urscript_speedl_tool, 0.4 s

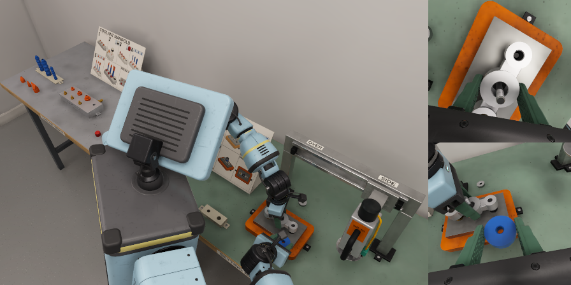R 203 1104 604, 53 59 61, 75 0 -66, 47. L 221 1169 736, 16 98 -8, -42 0 -91, 54. Base. Camera 1248, -2 71 70, 100 3 0

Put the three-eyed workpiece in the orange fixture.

speedl(in_tool([0.000, 0.000, 0.000, 0.00, 0.00, 0.00]), a=5) # right
rq_move(170) # right
speedl(in_tool([-0.005, -0.001, 0.024, 0.00, -0.01, 0.01]), a=5) # left
rq_move(154) # left
set_base([0.000, 0.000, 0.000])
